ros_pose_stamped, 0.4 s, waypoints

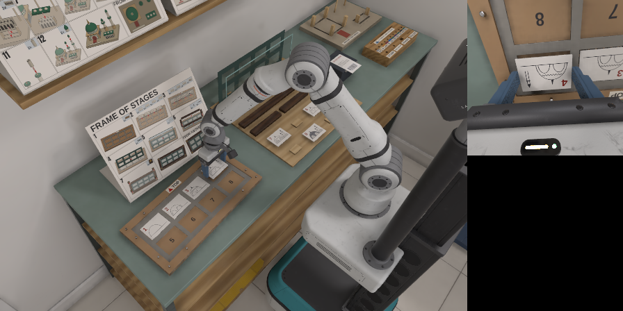R 521 236 39, 0 0 -100, -8 100 0, 81. Base. Camera -80 797 1129, 42 -46 -78, -72 -69 2
pose: {position: {x: 0.5211, y: 0.2358, z: 0.0386}, orientation: {x: -0.038, y: 0.999, z: -0.001, w: 0.002}}
gripper: {position: 0.0811}
base: {forward: 0.0000, left: 0.0000, turn_left: 0.000}

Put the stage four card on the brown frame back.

pose: {position: {x: 0.5219, y: 0.2349, z: 0.0289}, orientation: {x: -0.038, y: 0.999, z: -0.001, w: 0.001}}
gripper: {position: 0.0753}
